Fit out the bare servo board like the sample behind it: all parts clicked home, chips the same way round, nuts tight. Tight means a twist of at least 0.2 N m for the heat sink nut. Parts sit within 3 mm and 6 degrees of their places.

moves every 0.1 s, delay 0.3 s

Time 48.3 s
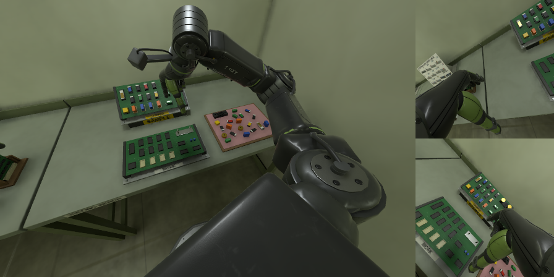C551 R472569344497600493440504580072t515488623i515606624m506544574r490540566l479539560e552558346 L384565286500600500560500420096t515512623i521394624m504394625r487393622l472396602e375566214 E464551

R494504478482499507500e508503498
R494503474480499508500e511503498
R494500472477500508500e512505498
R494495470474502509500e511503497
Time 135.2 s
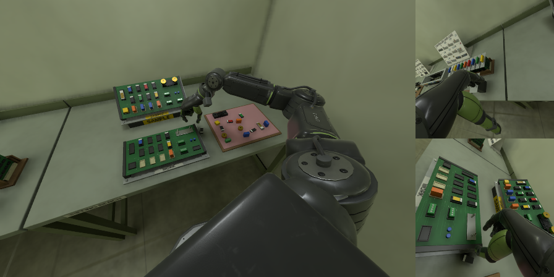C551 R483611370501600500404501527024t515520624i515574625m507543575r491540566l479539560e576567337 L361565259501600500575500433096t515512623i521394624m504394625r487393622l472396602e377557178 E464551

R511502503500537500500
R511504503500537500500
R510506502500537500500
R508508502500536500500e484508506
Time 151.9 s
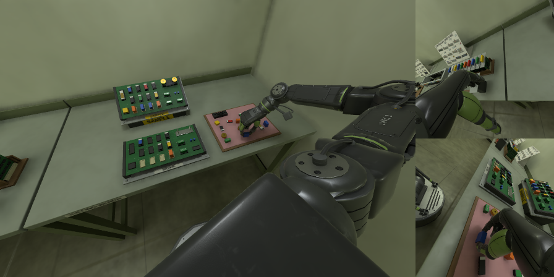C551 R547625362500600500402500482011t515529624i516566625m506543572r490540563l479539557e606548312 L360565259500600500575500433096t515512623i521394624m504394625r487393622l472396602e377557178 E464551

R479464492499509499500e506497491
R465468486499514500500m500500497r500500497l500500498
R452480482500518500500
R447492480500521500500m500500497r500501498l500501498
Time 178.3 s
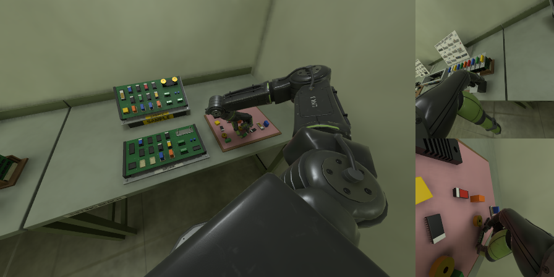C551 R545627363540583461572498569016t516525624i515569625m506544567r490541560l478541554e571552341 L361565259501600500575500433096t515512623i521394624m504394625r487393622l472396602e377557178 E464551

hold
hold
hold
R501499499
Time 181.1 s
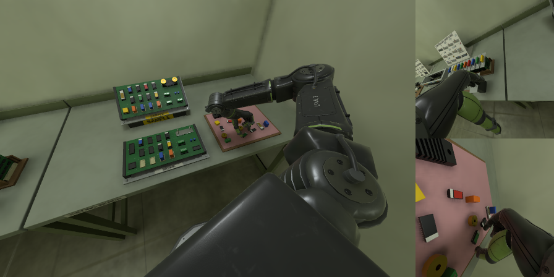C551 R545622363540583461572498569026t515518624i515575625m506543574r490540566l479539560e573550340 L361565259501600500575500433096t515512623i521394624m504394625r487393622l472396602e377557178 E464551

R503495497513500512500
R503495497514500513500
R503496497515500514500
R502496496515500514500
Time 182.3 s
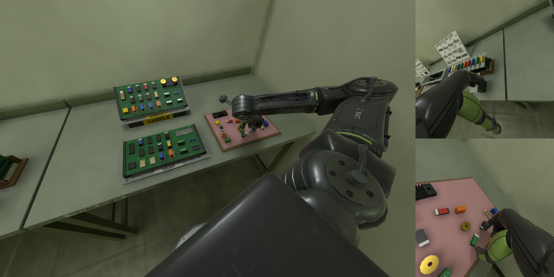C551 R545618362502600502574497568026t515518624i515575625m506543574r490540566l479539560e597552324 L361565259501600500575500433096t515512623i521394624m504394625r487393622l472396602e377557178 E464551

R499507500
R499515501
R499518501t500504500i500496500m500500499r500500499l500500499
R500517499m500500501r499500500l500499500
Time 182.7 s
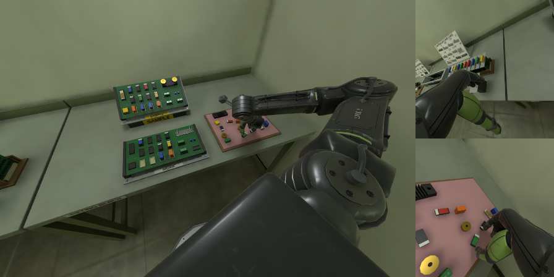C551 R545621363503600502573497568026t515518624i515575625m506543574r490540566l479539560e596552324 L361565259501600500575500433096t515512623i521394624m504394625r487393622l472396602e377557178 E464551

R500510499t500504500i500496500m500500501r500501500l500499500
R501504499t500503500i500496500m500500501r500500501l500500501
Ri500496500
Rt501503500i500496500
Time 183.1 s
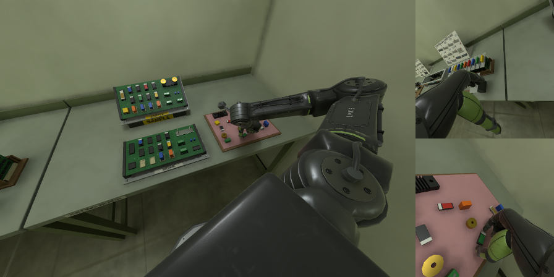C551 R545627363503600502573497568021t515522624i515572625m506543574r490540566l479539560e594553326 L361565259501600500575500433096t515512623i521394624m504394625r487393622l472396602e377557178 E464551

Rt500504500i500496500
Ri500496500
R501501500500500500500t500501500i500499500l500500499
R501499500t501505499i501495499m500500498r500500498l500500498
R501494500t501509498i501492497m500500497r500500497l501500497
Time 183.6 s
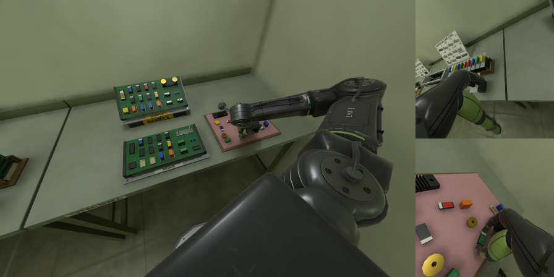C551 R545627363502600502573497568018t515523624i515567626m506543575r490540567l479539560e594553326 L361565259501600500575500433096t515512623i521394624m504394625r487393622l472396602e377557178 E464551

R501484500i501492498m500500497r500500497
R497474499500499500500t501510498i501491498m500500497r500500497l501501497
R481467495500495500500m500500497r500500497
R464467491500490500500m500500497r500500497l500500498e481489516 Le500500499
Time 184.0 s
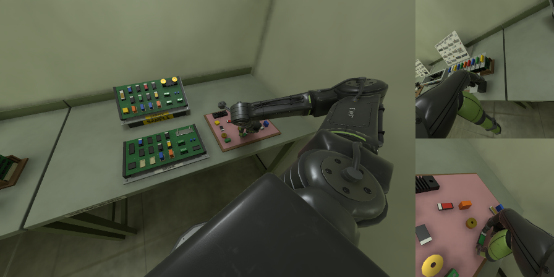C551 R545624363502600502573497568016t515524624i516566625m506543572r490540564l479539557e595553325 L361565259501600500575500433096t515512623i521394624m504394625r487393622l472396602e377557178 E464551

R449478488500486499500m500500497r500500497l500500498e467487527
R440490486500483499500e454488532
R437497485500481500500m500500497r500501497l500501498e450491530
R438498485500480501500e449493525 Le499500501
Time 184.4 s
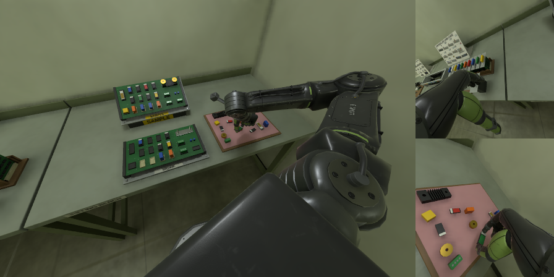C551 R531612360502600502563497577016t515524624i516566625m507543568r490540560l479540555e588549332 L361565259500600500575500433096t515512623i521394624m504394625r487393622l472396602e377558178 E464551

R439500484500479500500m500500497l500501498e447496520
R439499484500478500500m500501498r500501499e449495516
R438498485500478501500e449494511
R439499485500478501500
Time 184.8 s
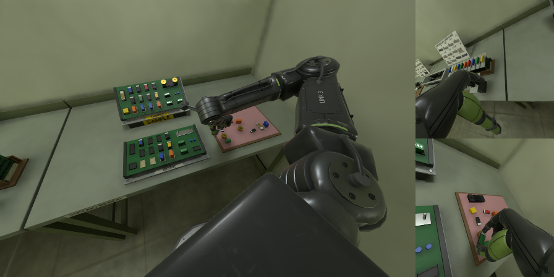C551 R503611353502600503537496593016t515524624i516566625m507543565r490541558l478541552e565545343 L361565259501600500575499433096t515512623i521394624m504394625r487393622l472396602e377557178 E464551

R439500485500478500500m500501499r499501499l500501499
R439499485500478501500
R439500485500479501500e453498497
R439501486500481501500e453498494
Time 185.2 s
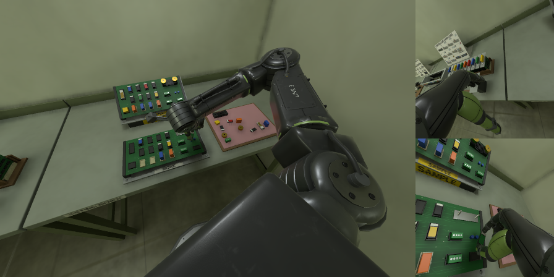C551 R475610347502600504505496600017t515524624i516566625m507545563r490542557l478541551e543544347 L361564259501600500575500433096t515512623i521394624m504394625r487393622l472396602e377557178 E464551

R440504486500483501500e453503491
R446510487500486501500e458510490
R465517492500491501500e472512492
R485521497500495501500
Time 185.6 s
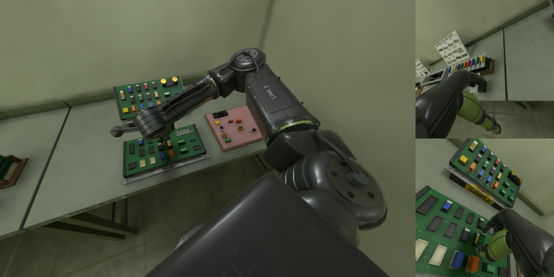C551 R448612340501600504476497597017t515524624i516566625m507545563r490542556l478542551e522544344 L361565259501600500575500433096t515512623i521394624m504394625r487393622l472396602e378557178 E464551

R497513500
R501503500
R502500500
hold
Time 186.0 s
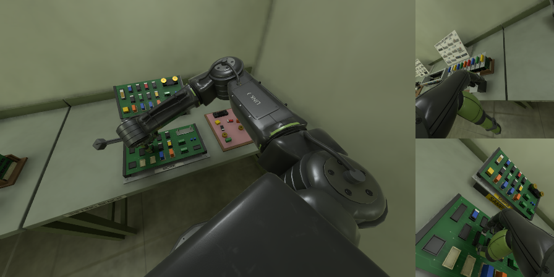C551 R438618338500600504467497594017t515524624i516566625m507545563r490542556l478542551e514548342 L361564259501600500575500433096t515512623i521394624m504394625r487393622l472396602e378557179 E464551

hold
hold
R502499501
hold
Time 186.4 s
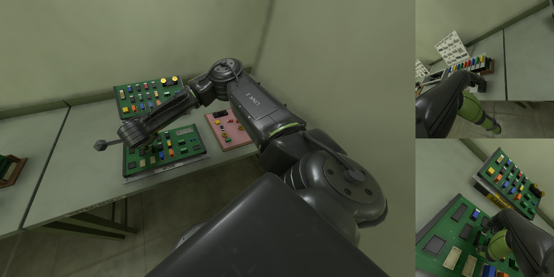C551 R438619338500600504467496594017t515524624i516566625m507545563r490542556l478542551e514548342 L361564259501600500575500433096t515512623i521394624m504394625r487393622l472396602e378557178 E464551

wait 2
R501499500500500501500
R501500500500500502500
R501502500
R501504500
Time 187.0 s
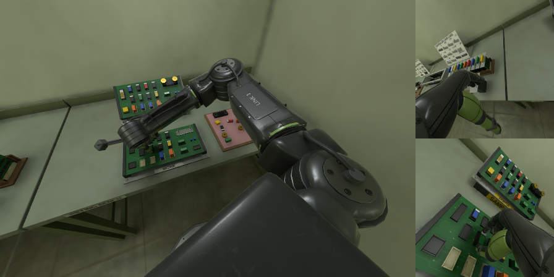C551 R438619338499600504467496594017t515524624i516566625m507545563r490542556l478542551e514548342 L361564259501600500575500433096t515512623i521394624m504394625r487393622l472396602e378557178 E464551

R501504500
R501504500
R501505500
R502506500
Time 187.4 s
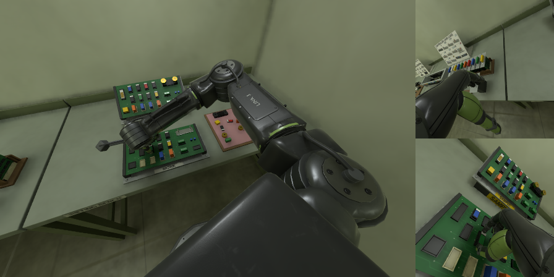C551 R438620338498600504467496594017t515524624i516566625m507545563r490542556l478542551e514550342 L361564259501600500575500433096t515512623i521394624m504394625r487393622l472396602e377557178 E464551

R502507500
hold
R502502500
R502497500
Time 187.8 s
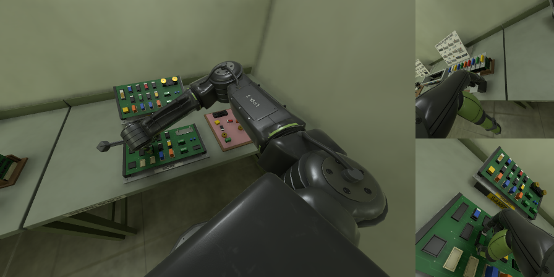C551 R437621339498600504467495594017t515524624i515566625m507545563r490542556l478542551e514550343 L361564259501600500575500433096t515512623i521394624m504394625r487393622l472396602e377557179 E464551

R502497500
hold
hold
hold
hold
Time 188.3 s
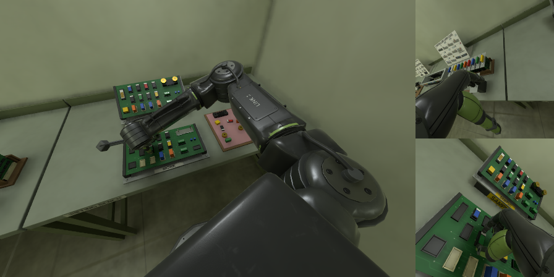C551 R438620338499600504467496594017t515524624i515566625m507545563r490542556l478542551e515550342 L361564259501600500575499433096t515512623i521394624m504394625r487393622l472396602e378557178 E464551

R501499500t500504499i500496499
Rt499500500i500499500
Rt500498500i500502500
R502496500t500496500i500504500
R503486500t500497500
R507477501t500499500i500503500m500499502r500499502l500499501e507485502
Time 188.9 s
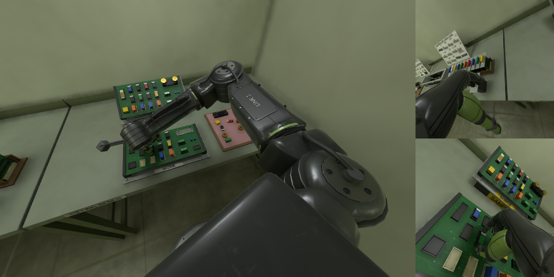C551 R438620338498600504467496594019t515522624i515568625m507545563r490542556l478542551e514550342 L361564259501600500575500433096t515512623i521394624m504394625r487393622l472396602e378557178 E464551

R526476508t500501500i500502500m500499506r500500504l500498504e526481507
R547481514i500502500m500498507r500499503l501497504
R560490518499501500500m500499507r500499506l501499505
R563495520m500500505e564496505
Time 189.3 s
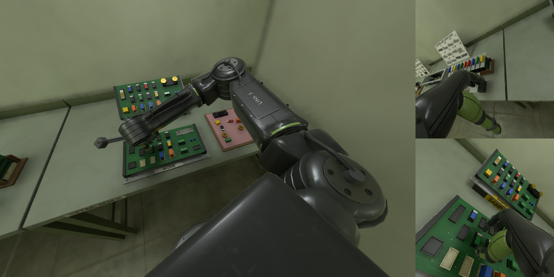C551 R443613340498600504467496594023t515520624i515571625m507544565r490541558l478541552e520545344 L361565259501600500575500433096t515512623i521394624m504394625r487393622l472396602e378557178 E464551

R564499519499501499500m500500504r500500504l500500503e566497499
R563499519500502499500r500500502e568501493
R563500519499502499500r500500502l500500502e572505486
R563499519e572506477
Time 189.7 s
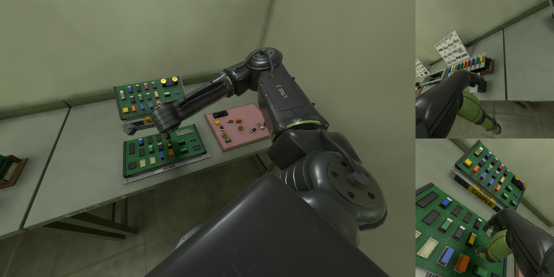C551 R469611348498600503468496595022t515521624i515573625m507543573r490540564l478540557e548543346 L361565259501600500575500433096t515512623i521394624m504394625r487393622l472396602e377557178 E464551

R564499519499501500500l501500501e569507469 Le500500500
R564499519499502500500e567513462
R563498520
R563501519499502499500
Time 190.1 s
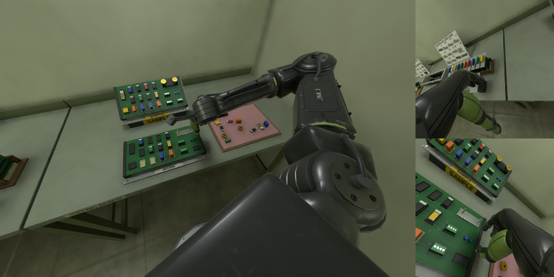C551 R497611356499600502470498595022t515521624i515573625m507543574r490540566l478539559e580545336 L361564259501600500575499433096t515512623i521394624m504394625r487393622l472396602e377557178 E464551

R563499520
R563499519500502500500e537518449
R563499519500502500500e529519452
R563499519499501499500
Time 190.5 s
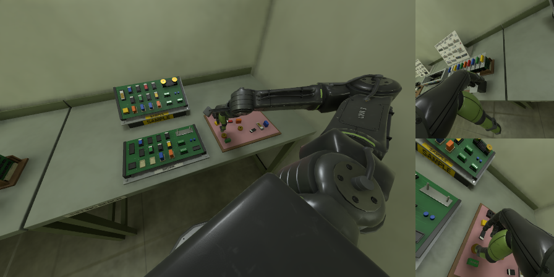C551 R521611364499600501472499596022t515521624i515573625m507543574r490540566l479539559e604553316 L361565259501600500575500433096t515512623i521394624m504394625r487393622l472396602e377557178 E464551

R563499520499501499500
R562501520
R560505519500501499500e507505479
R555509517e504505486
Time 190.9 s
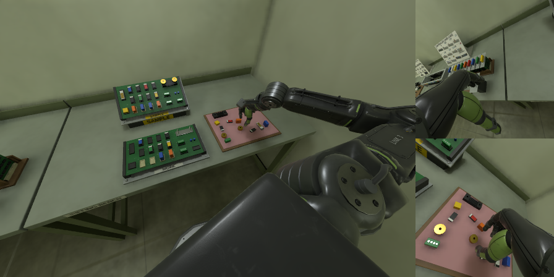C551 R549611372500600500475500597022t515521624i515573625m507543574r490540566l479539559e614559297 L361565259501600500575500433096t515512623i521394624m504394625r487393622l472396602e377557178 E464551

R537515511500501500500e502504492
R518519506e500502499
R506513502
hold
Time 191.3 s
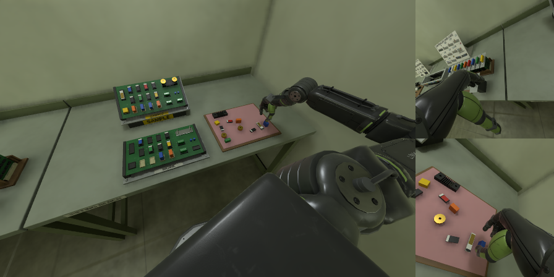C551 R574614380500600499476501597022t515521624i515573625m507543574r490540566l479539559e616561290 L361564259500600500575500433096t515512623i521394624m504394625r487393622l472396602e377557178 E464551

hold
hold
hold
hold
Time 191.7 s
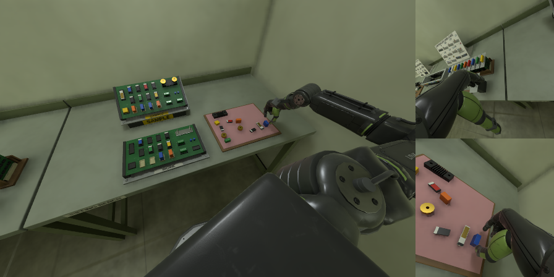C551 R577619381500600499476501597022t515521624i515573625m507543574r490540566l479539559e616561290 L361565259500600500575500433096t515512623i521394624m504394625r487393622l472396602e377557178 E464551

R498500500
hold
R498499499
hold
hold
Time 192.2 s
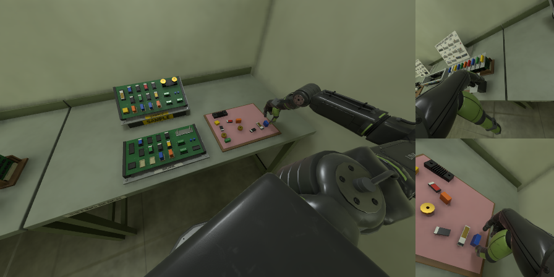C551 R576619381500600499476501597022t515521624i515573625m507543574r490540566l479539559e616561290 L361565259500600500575500433096t515512623i521394624m504394625r487393622l472396602e377557178 E464551

hold
R500505499
R501511499i500499500
R501513499500501500500t500504499i500495499m500501499r500500499l500500499
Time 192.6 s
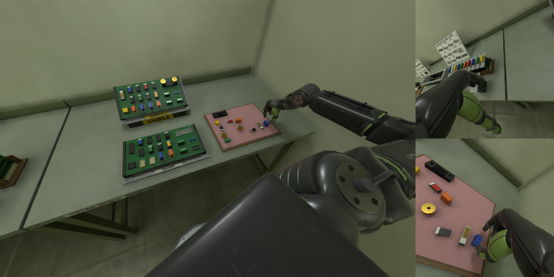C551 R576619381500600499476501597022t515521624i515573625m507543574r490540566l479539559e616561290 L361565259500600500575500433096t515512623i521394624m504394625r487393622l472396602e377557178 E464551

R500511499t500504500i500496500m500501500r501500500l500499500
R499507500i500496500r500500501
R499503500t500502501i500497501r500500501l500500501
Rt500503500i500496500
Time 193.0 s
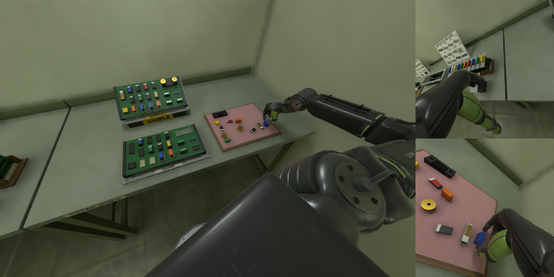C551 R576624380500600499477501597018t515524624i515569625m507544573r490540566l479539559e616560291 L361565259500600500575500433096t515512623i521394624m504394625r487393622l472396602e377557178 E464551

Rt500503500i500495500
Rt500504500i500494500
Rt500502500i500497499r500500499
R500497500t500506499i501493498m500500498r500500498l501500498
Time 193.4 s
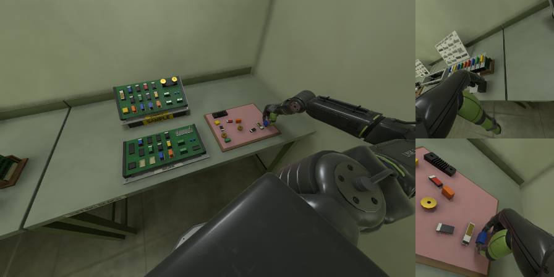C551 R576625380500600499477501597014t515526624i515566626m507544574r490540566l478539560e616560291 L361565259500600500575500433096t515512623i521394624m504394625r487393622l472396602e377557178 E464551

R500487500t501511497i502490496m500500497r500500497l501500497
R497474499t501512497m500500497r500500497
R482466492t501513497i501489497m500500497r500500497l501500497e501502496
R465464485500499500500t501512497m500500497r500500497e499501502
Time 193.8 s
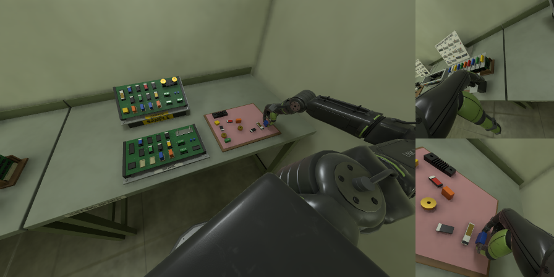C551 R576621380500600499477501597012t515527624i516564625m507544572r490540564l479539558e616560290 L361565259500600500575500433096t515512623i521394624m504394625r487393622l472396602e377557178 E464551

R451474479m500500497r500500497l501500498e497498509
R442488475499499499500i502488497m500500497r500500497l500500498e495496517
R437496474499498500500e492493525
R437499474500498500500m500500497r500501497l500500498e488491532
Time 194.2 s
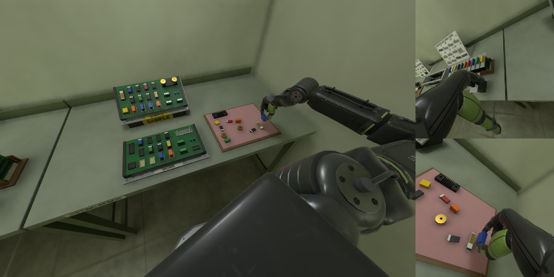C551 R563610375500600500476500597012t515528624i515565625m507544568r490540561l480539555e616560291 L361565259500600500575500433096t515512623i521394624m504394625r487393622l472396602e377557178 E464551

R437500473500498500500e482489540
R437499473m500500497l500501498
R438500473499498500500
R438500473m500501498r499501499l500501499
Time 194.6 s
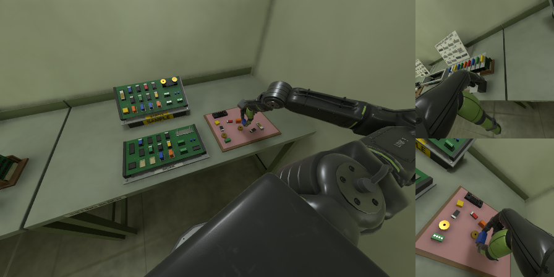C551 R535609363500600500474500597012t515528624i515565625m507544565r491541558l479539553e610556305 L361565259500600500575500433096t515512623i521394624m504394625r487393622l472396602e377557178 E464551

R438500473499498501500e443480554
R438499474e435479550
R438499474500498500500r500502499l500501499
R438499473500498500500
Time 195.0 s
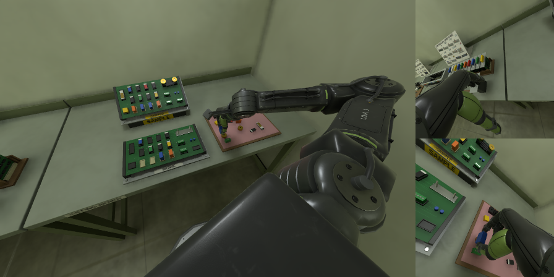C551 R508609352500600499471501596012t515528624i515565625m507545563r490542557l479540551e591549329 L361565259500600500575500433096t515512623i521394624m504394625r487393622l472396602e377557178 E464551

R438498472e419491525
R438499473500498501500e419493515
R438499473e421497506
R439500473500498500500e425500498
